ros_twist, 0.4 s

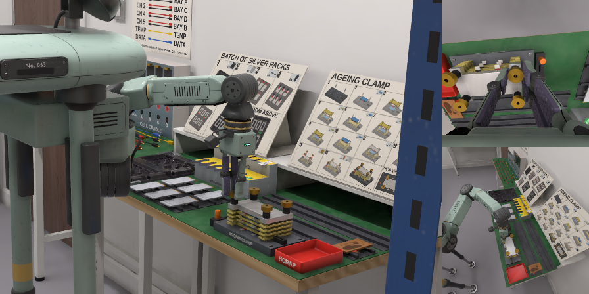R 572 -27 911, -1 0 -100, 12 99 0, 24. Base. Camera -547 -1298 1424, 63 74 -23, 77 -64 4

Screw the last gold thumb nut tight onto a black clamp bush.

twist: {linear: {x: -0.001, y: 0.002, z: 0.000}, angular: {x: -0.01, y: 0.01, z: -1.92}}
gripper: {position: 0.017}
cmd_vel: {linear: {x: 0.000, y: 0.000}, angular: {z: 0.000}}
